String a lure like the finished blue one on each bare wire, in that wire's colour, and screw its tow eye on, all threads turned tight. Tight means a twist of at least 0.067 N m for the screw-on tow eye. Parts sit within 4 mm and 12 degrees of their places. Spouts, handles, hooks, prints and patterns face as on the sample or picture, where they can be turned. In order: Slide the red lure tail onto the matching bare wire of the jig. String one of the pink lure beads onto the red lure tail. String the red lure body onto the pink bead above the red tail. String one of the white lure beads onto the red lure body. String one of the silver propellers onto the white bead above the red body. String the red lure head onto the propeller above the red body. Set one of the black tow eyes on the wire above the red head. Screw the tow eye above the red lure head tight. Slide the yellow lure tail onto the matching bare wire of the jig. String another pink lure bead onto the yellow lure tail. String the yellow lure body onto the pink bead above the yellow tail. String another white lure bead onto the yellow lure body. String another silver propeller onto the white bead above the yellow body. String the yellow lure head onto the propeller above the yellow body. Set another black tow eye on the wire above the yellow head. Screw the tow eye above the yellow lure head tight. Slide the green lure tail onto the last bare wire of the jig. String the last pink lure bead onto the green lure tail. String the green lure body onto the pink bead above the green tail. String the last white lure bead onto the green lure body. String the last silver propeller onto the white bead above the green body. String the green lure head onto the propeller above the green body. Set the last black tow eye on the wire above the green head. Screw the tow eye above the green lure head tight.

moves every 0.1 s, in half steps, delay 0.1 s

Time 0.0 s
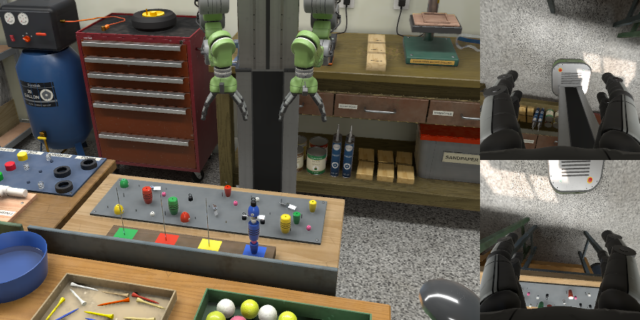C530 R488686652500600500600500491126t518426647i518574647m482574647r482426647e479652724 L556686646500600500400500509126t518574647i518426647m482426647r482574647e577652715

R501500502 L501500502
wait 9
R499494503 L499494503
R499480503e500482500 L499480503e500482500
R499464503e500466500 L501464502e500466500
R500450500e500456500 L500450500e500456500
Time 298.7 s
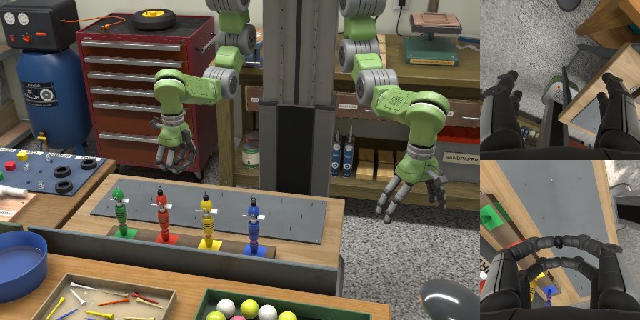C530 R456681553500600500552500585007t518487630i518510631m482506629r482494629e487645621 L603678494501600500405501470126t518574647i518426647m482426647r482574647e595630569

R426434432500386500500
R421446431498388501500
R417460429498390501500
R413474426498392501500
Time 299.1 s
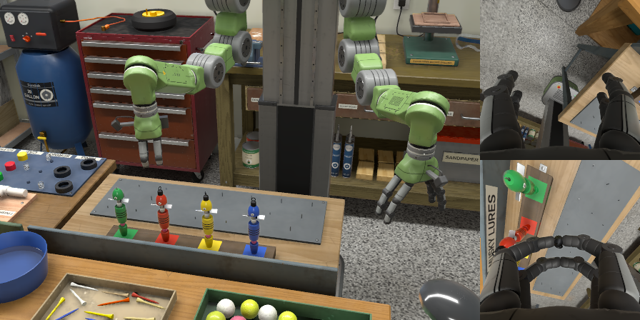C530 R440668538501600501475499597007t518487630i518510631m482506629r482494629e477628605 L603678494501600500405501470126t518574647i518426647m482426647r482574647e595630569

R420498434498404501500
R434518444496418500500
R456532466496444500500
R476534484497468502500
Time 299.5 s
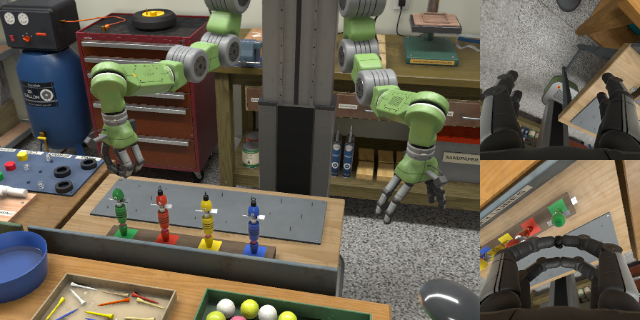C530 R425669525501600501422500562007t518487630i518510631m482506629r482494629e465617591 L603678494501600500405501470126t518574647i518426647m482426647r482574647e595630570

R492528495497486502500
R500516500
R501506502498500501500
hold
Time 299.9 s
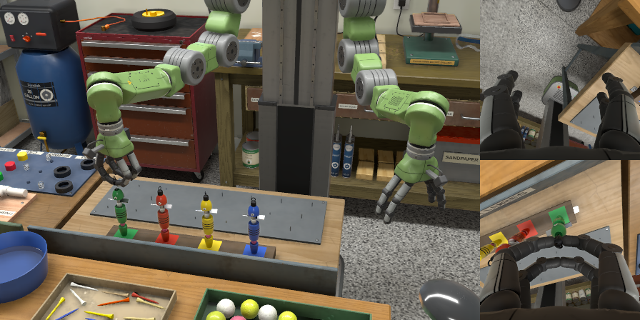C530 R423674524500600500416500554007t518487630i518510631m482506629r482494629e464619589 L603678494501600500405501470126t518574647i518426647m482426647r482574647e595630570

hold
hold
hold
hold
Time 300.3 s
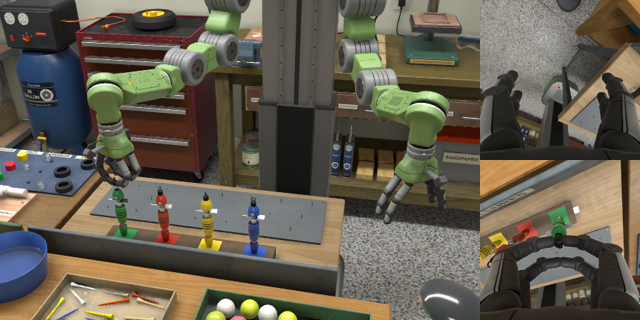C530 R423674523500600500416500555007t518487630i518510631m482506629r482494629e464619589 L603678494501600500405501470126t518574647i518426647m482426647r482574647e595630570

Rt501505498i500491495
hold
R502498503
hold
hold
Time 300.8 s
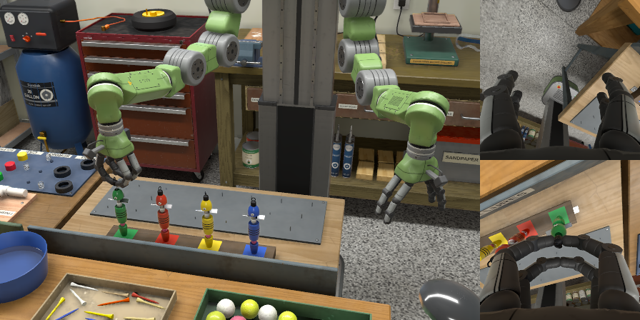C530 R423674524500600500416500555007t519487631i518510631m482506629r482494629e464619589 L603678494501600500405501470126t518574647i518426647m482426647r482574647e595630570

R499500503500484500500t500507497i500489494m500492496r500508496
R497504502500468500500t500508495i500487492m500490494r500510494
R497512502500474500500r500511494
R499518503500494500500t499509495i500486492m500489493
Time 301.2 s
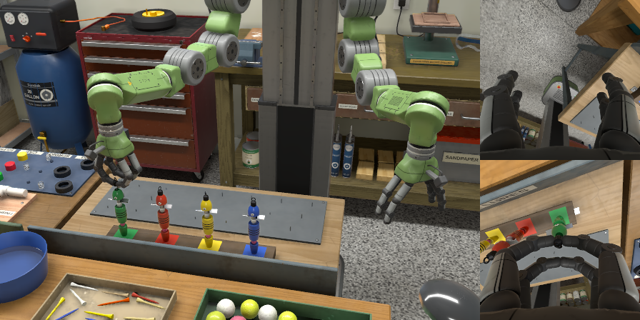C530 R423674523500600500411500545006t519487631i518509630m482506629r482494629e464618589 L603678494501600500405501470126t518574647i518426647m482426647r482574647e595630570

R503514501500522500500
R506504499500550500500
R510498494500582500500
R511500491500606500500
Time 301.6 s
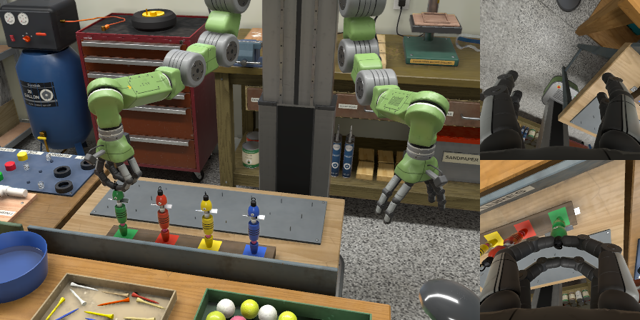C530 R423677523500600500417500556006t518487630i518509630m482506630r482494630e464620589 L603678494501600500405501470126t518574647i518426647m482426647r482574647e595630570

R509500488500618500500
R506500487501620502500
R503500486500622500500
R499500487500620500500
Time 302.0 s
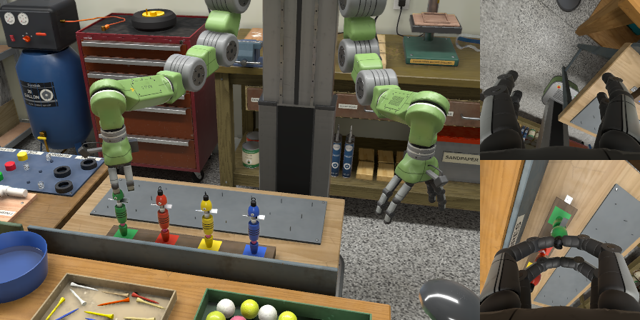C530 R425677521500600500482500598006t518487630i518509630m482506630r482494630e464623587 L603678494501600500405501470126t518574647i518426647m482426647r482574647e595630569

R494500487500620500500
R491500489500622500500
R488498491500622500500
R485498495500622500500
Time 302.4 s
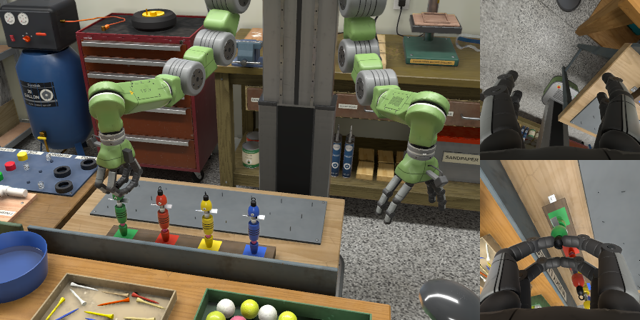C530 R425677517500600500563500577006t518487630i518509630m482506630r482494630e463625584 L603678494501600500405501470126t518574647i518426647m482426647r482574647e595630570

R485500498500620500500
R484500500498620501500
R483498506498620501500
R485500509500622500500
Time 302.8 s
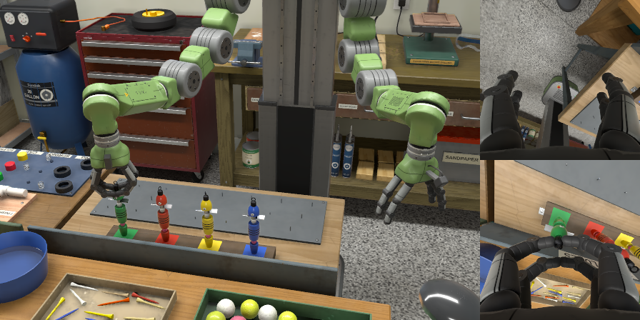C530 R422677515500600500600500502006t518487630i518509630m482506630r482494630e461625582 L603678494501600500405501470126t518574647i518426647m482426647r482574647e595630570

R484500512499622498500
R486500516499622498500
R491500520500620500500
R494500520500612500500
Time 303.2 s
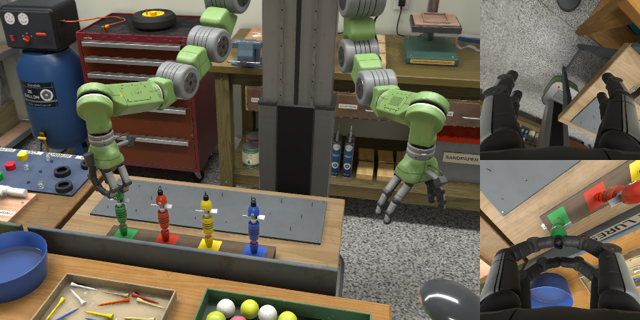C530 R418677516500600500566500425006t518487630i518509630m482506630r482494630e459626582 L603678494501600500405501470126t518574647i518426647m482426647r482574647e595630570

R498500515500572500500
R501500509500530500500
hold
hold
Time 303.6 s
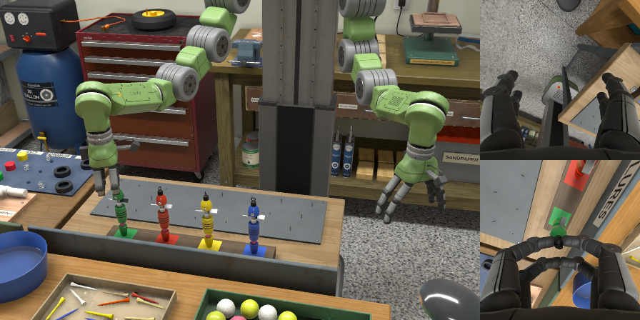C530 R417677518500600500518500402006t518488630i518509630m482506630r482494630e458628583 L603678494501600500405501470126t518574647i518426647m482426647r482574647e595630570

Rt500506497i500490495m500491495r500509495
R503502505t500502499i500496499m500497499r500503499
Rt500499500i500500501m500501500r500499500
R503500505500494500500t500499500i500501500
R501500502500474500500t500498500i500501500m500502500r500498500
R499500498500448500500t500497499i500502499m500502499r500498499
R502498492500416500500t500495500i500505499m500507500r500493500
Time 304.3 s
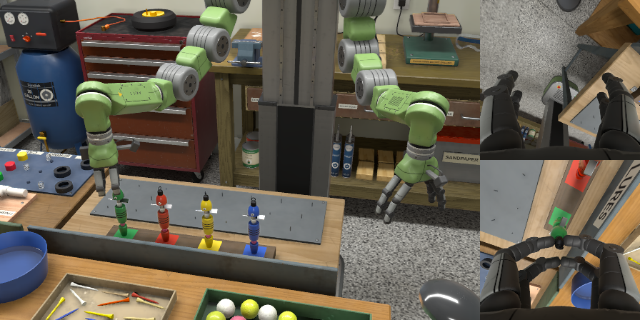C530 R417677518500600500525500403010t518486631i518512631m482508630r482493630e458628583 L603678494501600500405501470126t518574647i518426647m482426647r482574647e595630570

R510498489500392500500t500498500i500505499m500508500r500492500
R515496491498380501500r500493501
R518496491498376501500t501501500i500501500m500504501
R520496495500376500500
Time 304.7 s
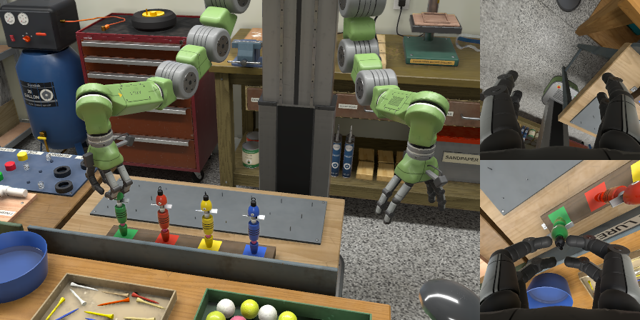C530 R419677516500600500582500442018t518483631i518517630m482515630r482486630e459625581 L603678494501600500405501470126t518574647i518426647m482426647r482574647e595630570

R521498499500376500500
R519498505500376500500
R521498511500376500500
R517496513500376500500
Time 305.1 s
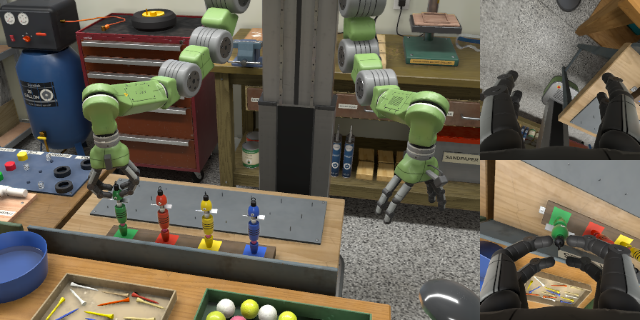C530 R422677515500600500596500527018t519483630i518517630m482516631r482484630e461625582 L603678494501600500405501470126t518574647i518426647m482426647r482574647e595630570

R515498517500376500500
R511498519500378500500
R509498523500378500500
R505498523500376500500
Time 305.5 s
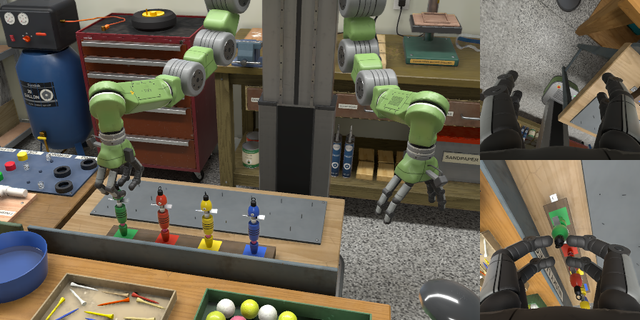C530 R425677518500600500540500591018t519483630i518517630m482516631r482484630e463625585 L603678494501600500405501470126t518574647i518426647m482426647r482574647e595630570

R499498522500376500500
R494498520502376499500
R491498520502376499500
R487498517500376500500
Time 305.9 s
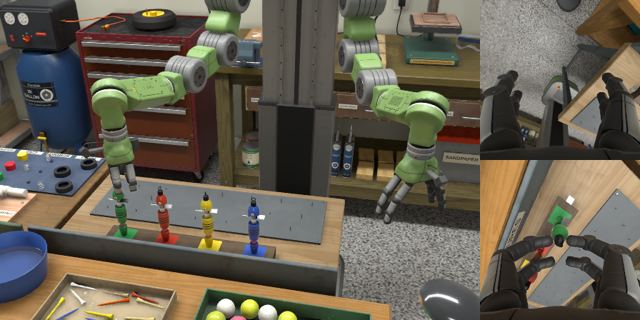C530 R425677522500600500454500589018t519483630i518517630m482516631r482484630e464624588 L603678494501600500405501470126t518574647i518426647m482426647r482574647e595630570

R486498516500384500500
R491498508500426500500
R496498505500470500500
hold
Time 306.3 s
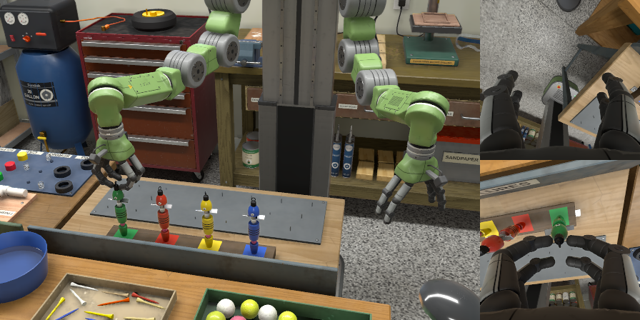C530 R423677524500600500406500534018t519483630i518517630m482516631r482484630e464621590 L603678494501600500405501470126t518574647i518426647m482426647r482574647e595630570

hold
Rt500504500i500498500m500497500r500503500
R501500502t500506500i500495500m500495500r500505500
Rm500495500
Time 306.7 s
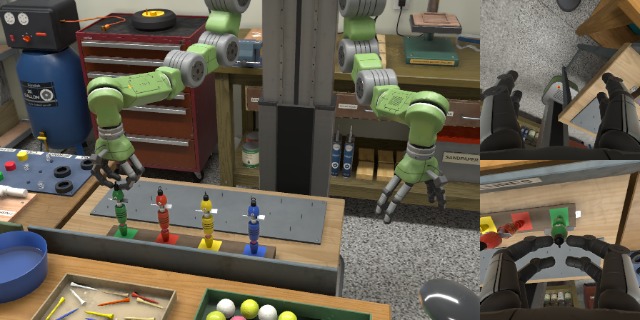C530 R423677524500600500405500532015t519485631i518516630m482515631r482485630e464620590 L603678494501600500405501470126t518574647i518426647m482426647r482574647e595630570

R501498502t500499500i500495500m500495500r500505500
Ri500495500m500495500r500505500
Ri500501500m500495500r500505500
Ri500501500m500495500r500505500
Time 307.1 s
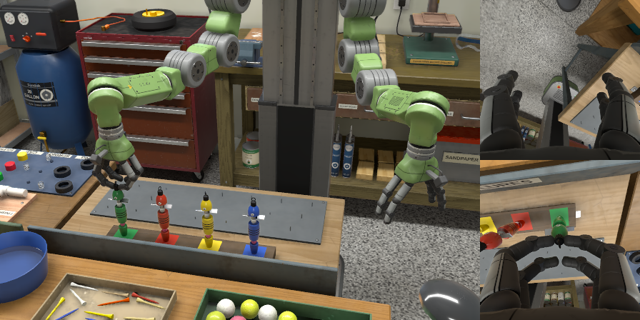C530 R423677524500600500405500532010t519485631i518512631m482509631r482491631e464620590 L603678494501600500405501470126t518574647i518426647m482426647r482574647e595630570

R504498502500504500500t500503499i500495498m500497498r500503498
R505498501500524500500t500509495i500486492m500489492r500511492
R509498499500550500500t500514492i500478487m500482486r500518487
R513496494498582501500t500514491i500478485m500481486r500519486
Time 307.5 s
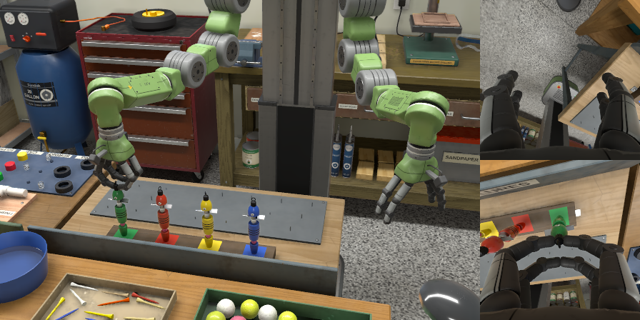C530 R423677524500600501409500542007t519488630i518510630m482506629r482494629e464621590 L603678494501600500405501470126t518574647i518426647m482426647r482574647e595630570

R514496489498606501500t500514491m500481486e504502491 Le500502496
R512496486500618500500i500479486m500481487
R508494483500620500500
R504494484500620500500
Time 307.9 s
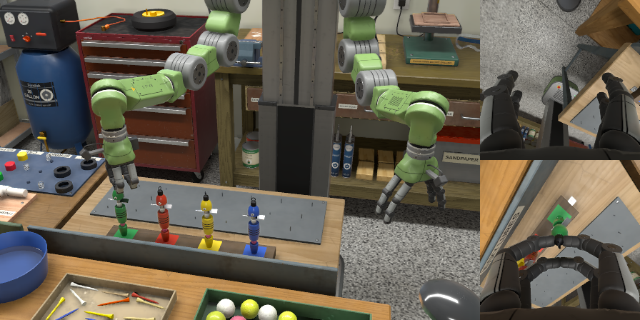C530 R426677522500600501463500593005t519488630i518509630m482505629r482495628e464622588 L603678494501600500405501470126t518574647i518426647m482426647r482574647e595630569

R499496482498620501500
R495496484498622501500
R492496486501620502500
R487496489500622500500
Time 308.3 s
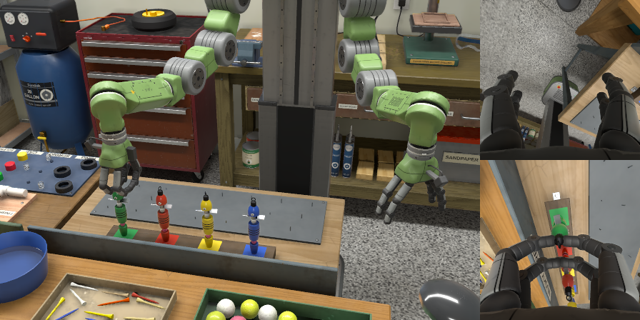C530 R426677517500600500546500589005t519488630i518509630m482505629r482495629e464624585 L603678494501600500405501470126t518574647i518426647m482426647r482574647e595630569

R483496492500622500500
R481496495500622500500
R481496500501620502500
R480494505499620503500
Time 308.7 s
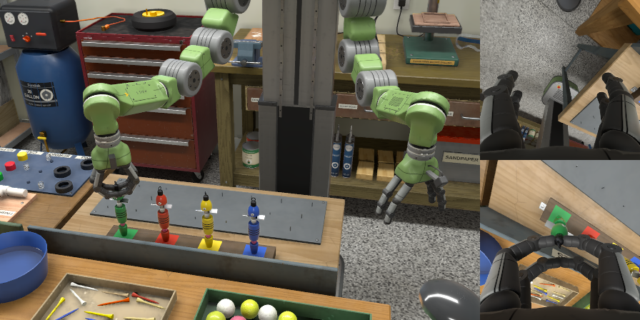C530 R423677515501600500597499523005t519489630i518510630m482505629r482495629e461624582 L603678494501600500405501470126t518574647i518426647m482426647r482574647e595630570

R480494510498620501500
R482494513500620500500
R484496517500620500500
R487496522500622500500
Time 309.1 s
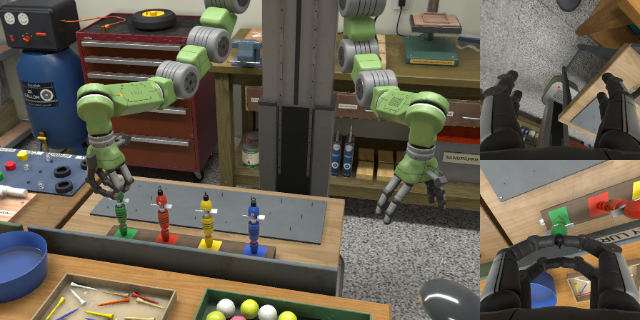C530 R418677515500600500581500441005t519488630i518510630m482505629r482495629e459625581 L603678493501600500405501470126t518574647i518426647m482426647r482574647e595630570

R490494522500614500500
R496496516500572500500
R502496511500528500500
hold
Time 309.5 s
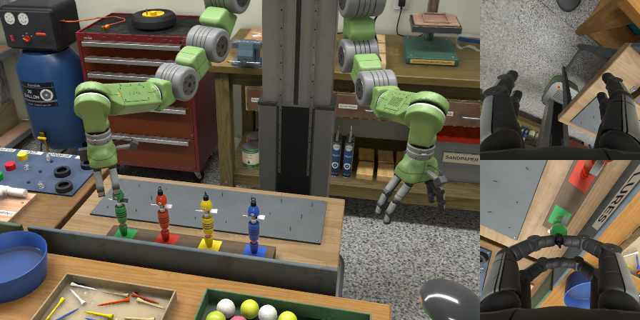C530 R416677518500600500529500404005t519489630i518510630m482505629r482495629e458627583 L603678494501600500405501470126t518574647i518426647m482426647r482574647e595630570

hold
Rt499510494i501482489m500485490r500515491
Rt500504498i500493497m500494497r500505497
Rt500499500i500500501m500500501r500500501
R503498505500496500500i500501500m500501500r500499500
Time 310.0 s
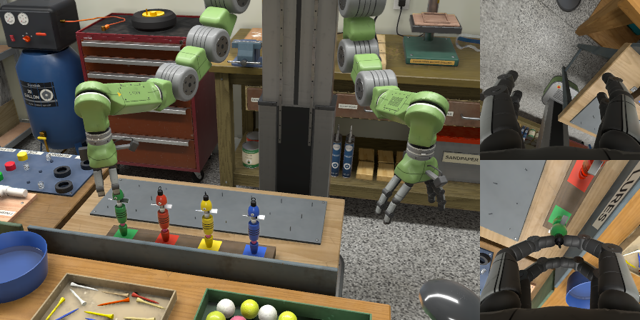C530 R416677518500600500528500404007t519488631i518511631m482506629r482495629e458627583 L603678494501600500405501470126t518574647i518426647m482426647r482574647e595630570

R504498502502476499500t500498499i500501499m500502499r500498499
R505498497502448499500t500498499i500501499m500502499r500498499
R509498492500416500500t500495500i500504499m500507500r500493500
R513498490500392500500t500497500i500504498m500508501r500492501
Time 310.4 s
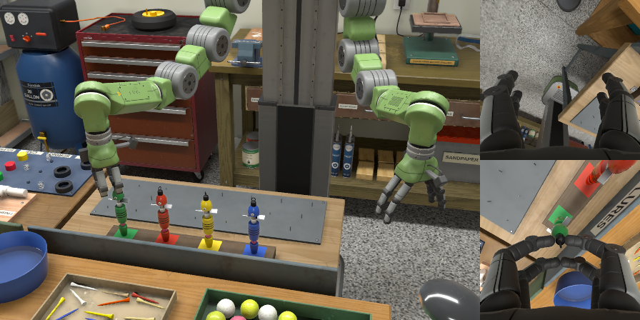C530 R417677517500600500551500414012t519486630i518514632m482508629r482492629e458626582 L603678494501600500405501470126t518574647i518426647m482426647r482574647e595630570

R518498491500382500500
R520498495500380500500i500501499r500496501
R521500499500380500500t499501501
R520498502499380498500i500499501
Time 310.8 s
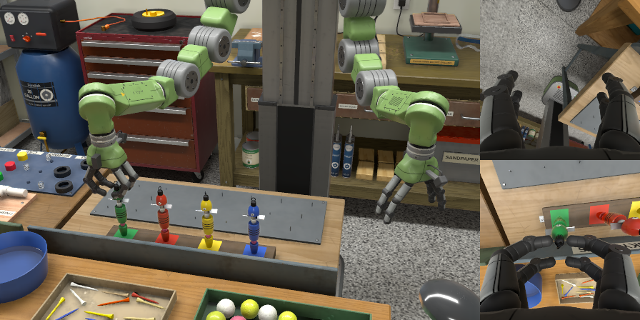C530 R420677515500600500598500480018t519483630i518517630m482515630r482485630e460624581 L603678494501600500405501470126t518574647i518426647m482426647r482574647e595630570

R520498506499378498500m500501500
R520498509500378500500
R517500513500380500500
R513498518500380500500
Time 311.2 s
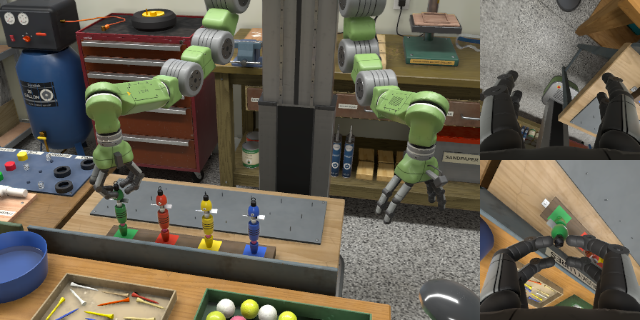C530 R424677516500600500579500561016t518484631i518516631m482516630r482484630e462624582 L603678494501600500405501470126t518574647i518426647m482426647r482574647e595630570

R510498520500378500500
R506498522500378500500
R502498522500380500500
R499498522500380500500
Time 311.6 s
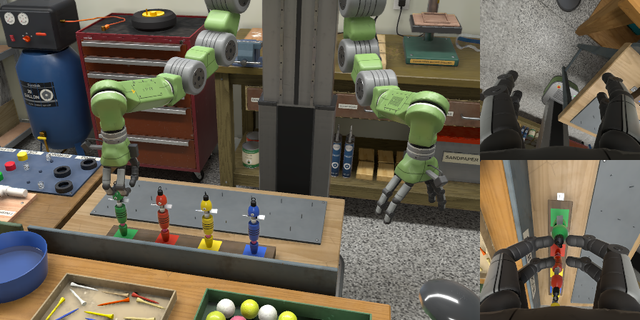C530 R426677519500600500504500600016t518484631i518516631m482516630r482484630e464624586 L603678494501600500405501470126t518574647i518426647m482426647r482574647e595630569

R496498521500380500500
R491498520500378500500
R487498517500378500500
R487498513500388500500
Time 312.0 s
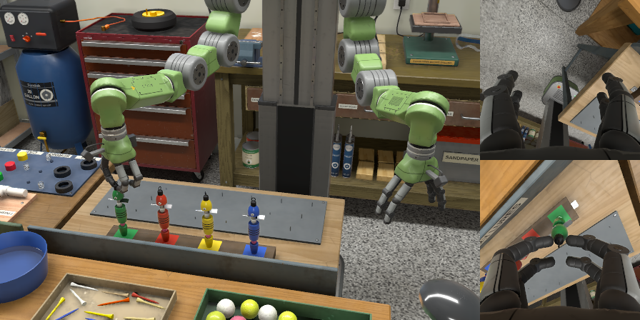C530 R424677523500600500427500569016t518484631i518516631m482516630r482484630e464623589 L603678494501600500405501470126t518574647i518426647m482426647r482574647e595630569

R491498508500428500500
R496500505500470500500
hold
hold
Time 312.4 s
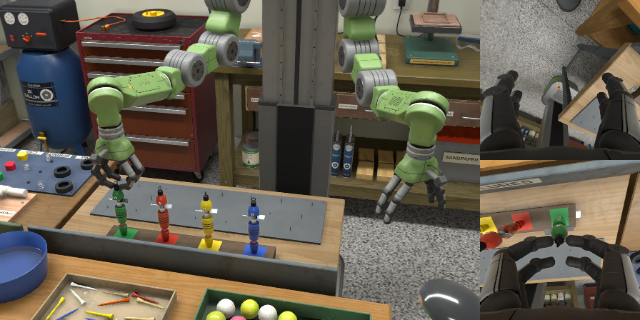C530 R423677524500600500405500531016t518484631i518516631m482516630r482484630e464620590 L603678494501600500405501470126t518574647i518426647m482426647r482574647e595630569

Rt500503499i500497499m500497500r500502500
Rt500505499i500495499m500495500r500504500
Rt500505500i500495500
Rt500501500i500495500m500495500r500505500
Rt500498500i500501500m500495500r500505500
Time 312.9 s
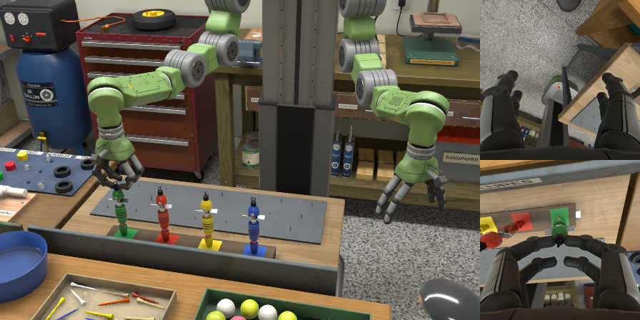C530 R423677524500600500405500532009t518488631i518513631m482512630r482488630e464620590 L603678494501600500405501470126t518574647i518426647m482426647r482574647e595630569

Rm500495500
Ri500501499m500495500r500505500
R501498502500504500500m500495500r500505500
R505498501500524500500t500504499i500495498m500496498r500504498
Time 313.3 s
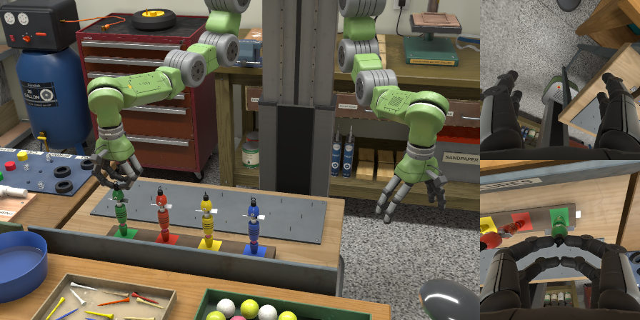C530 R423677524500600500405500532012t518485631i518514630m482507631r482493630e464620590 L603678494501600500405501470126t518574647i518426647m482426647r482574647e595630569

R509498499500548500500t500510495i500486493m500488492r500511492
R511498495500578500500t500506500i500499501m500498500r500503500e502502492 Le500502496
R513496490500602500500t500504498i500494497m500492496r500507496
R512496488500614500500t500509494i500486492m500485490r500515491
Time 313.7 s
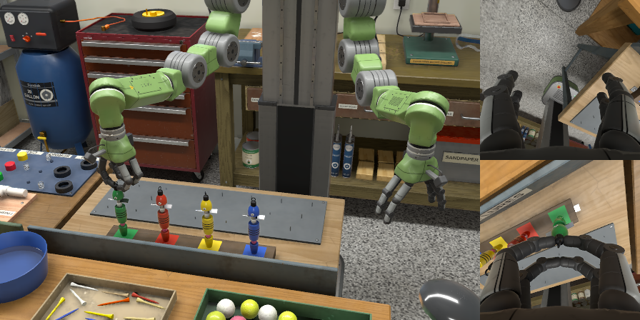C530 R425677523500600500426500567008t518488631i518512631m482506631r482494631e464621589 L603678494501600500405501470126t518574647i518426647m482426647r482574647e595631569

R508498486500616500500t500514490i500479485m500478483r500521484
R504498484500616500500m500479484
R500498484498616501500t501515490i500479486m500478484r500522485
R496498486498616501500
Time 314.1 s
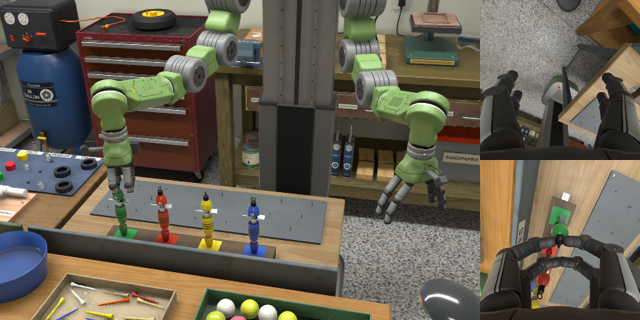C530 R426677520501600500500500600006t518489630i518511630m482505630r482495630e464623587 L603678494501600500405501470126t518574647i518426647m482426647r482574647e595631569

R492496486500616500500
R488496488500616500500
R485496490500618500500
R484496496498618501500
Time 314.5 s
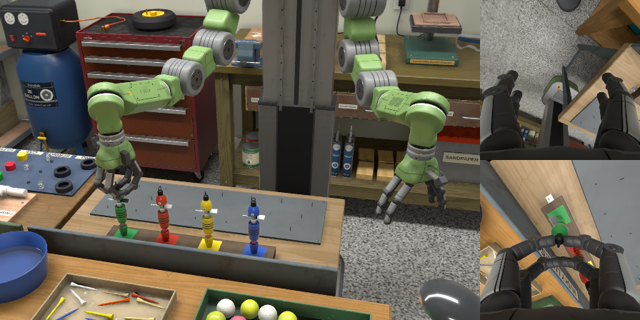C530 R425677516500600500574499568006t519489631i518511630m482505631r482495630e463624583 L603678493501600500405501470126t518574647i518426647m482426647r482574647e595631569

R481496500498616501500
R481496504501616502500
R481496507501616502500
R481496511500618500500
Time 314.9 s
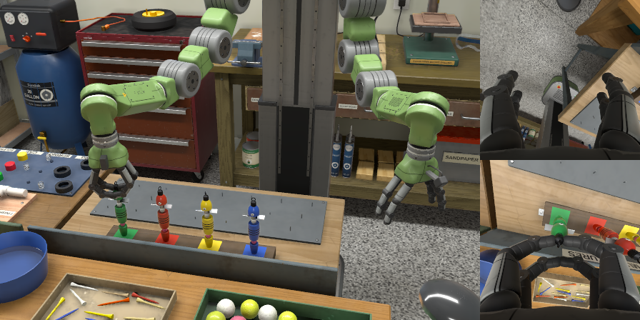C530 R421677514500600501600500491006t519489631i518511630m482505631r482495630e460624581 L603678493501600500405501470126t518574647i518426647m482426647r482574647e595631570

R484496517498618501500
R486496520498616501500
R490496522500616500500
R496496524500616500500
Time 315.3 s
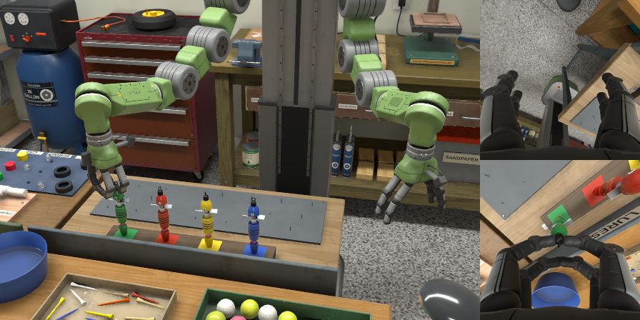C530 R417677516500600499561499420006t519489631i518511630m482505631r482495630e458626582 L603678493501600500405501470126t518574647i518426647m482426647r482574647e595631570

R497496523503610501500
R501496518502570499500
R503496510500528500500
hold
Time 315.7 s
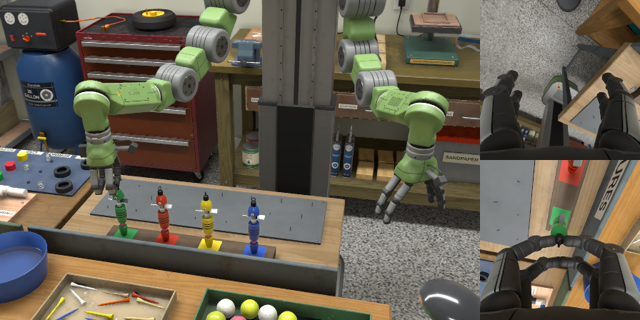C530 R416677519500600500502500400006t519489631i518511630m482505631r482495630e458628583 L603678494501600500405501470126t518574647i518426647m482426647r482574647e595631570

hold
R503498505t499511492i501483490m500483488r500517489
Rt500504498i500494497m500493497r500506497
Rt500499500i500500501m500500501r500500501
R504498502500494500500t500498500i500501500m500501500r500499500
R503498498500474500500t500498500i500501500m500502499r500499499
R504498495500448500500t500498500i500502499m500502499r500498499
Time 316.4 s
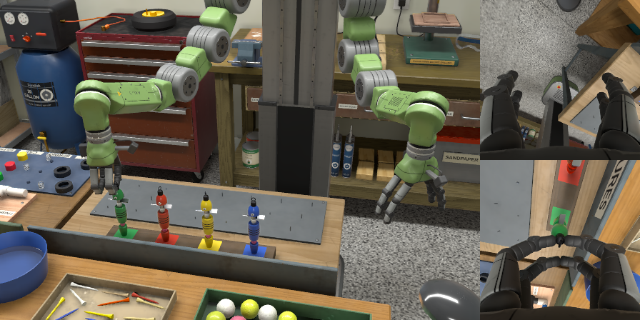C530 R416677519500600500503500400009t519488631i518513631m482507632r482493632e458629584 L603678494501600500405501470126t518574647i518426647m482426647r482574647e595631570

R506496491500416500500t500495499i500505499m500506499r500494499
R509498488500390500500t500494499i500507499m500509499r500491499
R513498487500378500500t500498500i500505500r500492500
R517498490500376500500i500501500
